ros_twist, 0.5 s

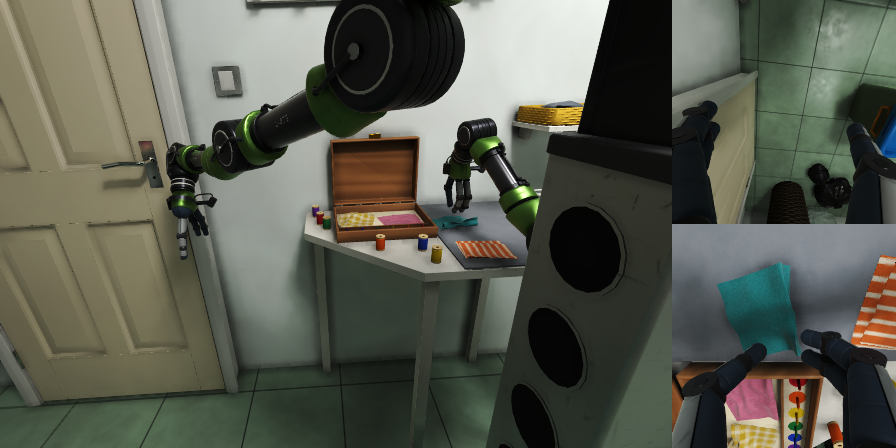R 593 -102 860, 0 0 -100, -100 -7 0, 34, tips 0 -27 146, 12 25 146, -12 25 146. L 529 682 818, 0 0 -100, -100 0 0, 126, tips 0 75 145, 12 -74 147, -12 -74 147. Base. Camera -313 316 1200, 92 -5 -39, -7 -100 -4

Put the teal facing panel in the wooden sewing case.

right_twist: {linear: {x: -0.005, y: -0.011, z: -0.007}, angular: {x: 0.00, y: 0.00, z: -0.01}}
right_gripper: {position: 0.034}
right_thumb: {thumb_x: 0.000, thumb_y: 0.000, thumb_z: 0.000}
right_index: {index_x: 0.000, index_y: 0.000, index_z: 0.000}
right_middle: {middle_x: 0.000, middle_y: 0.000, middle_z: 0.000}
left_twist: {linear: {x: -0.001, y: -0.001, z: 0.000}, angular: {x: 0.00, y: 0.00, z: 0.00}}
left_gripper: {position: 0.126}
left_thumb: {thumb_x: 0.000, thumb_y: 0.000, thumb_z: 0.000}
left_index: {index_x: 0.000, index_y: 0.000, index_z: 0.000}
left_middle: {middle_x: 0.000, middle_y: 0.000, middle_z: 0.000}
cmd_vel: {linear: {x: 0.000, y: 0.000}, angular: {z: 0.000}}
